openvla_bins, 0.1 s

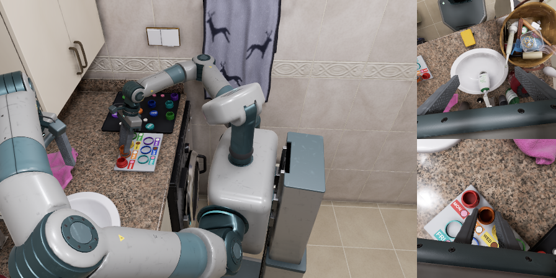R -358 34 1428, -27 83 48, -58 -54 61, 38. L -371 103 812, 1 74 67, -22 66 -72, 128. Base. Camera 1918, -1 -74 -67

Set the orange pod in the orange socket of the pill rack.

128 130 130 128 128 128 63 128 128 128 128 128 128 255 128 128 128
